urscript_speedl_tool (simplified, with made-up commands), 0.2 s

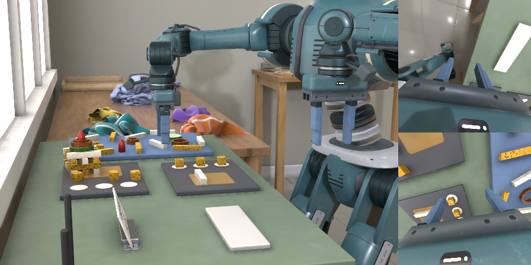R -92 298 1407, 1 100 -1, -17 1 99, 92. L 252 224 1034, 0 100 0, -98 0 -21, 50. Base. Camera 382, 0 20 98, 100 0 0

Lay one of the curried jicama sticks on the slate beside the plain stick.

right: speedl(in_tool([0.078, 0.196, -0.016, 0.00, 0.00, 0.00]), a=5)
right: rq_move(42)
left: speedl(in_tool([0.000, 0.000, 0.000, 0.00, 0.00, 0.00]), a=5)
left: rq_move(139)
set_base([0.000, 0.000, 0.00])
